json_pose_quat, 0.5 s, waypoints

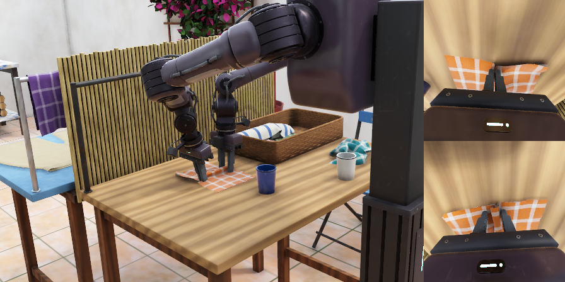R 529 -50 15, 0 6 -100, -100 0 0, 31. L 524 60 15, 0 -25 -97, 100 0 0, 3. Camera -588 998 583, 72 -63 -29, -67 -74 -5
{"right": {"position": [0.529, -0.050, 0.015], "rotation": [0.019, -0.707, 0.706, 0.022], "gripper": 0.031}, "left": {"position": [0.524, 0.060, 0.015], "rotation": [0.088, 0.703, 0.700, -0.089], "gripper": 0.003}}

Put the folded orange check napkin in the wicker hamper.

{"right": {"position": [0.529, -0.050, 0.011], "rotation": [0.018, -0.707, 0.706, 0.020], "gripper": 0.021}, "left": {"position": [0.524, 0.061, 0.011], "rotation": [0.087, 0.703, 0.701, -0.088], "gripper": 0.001}}
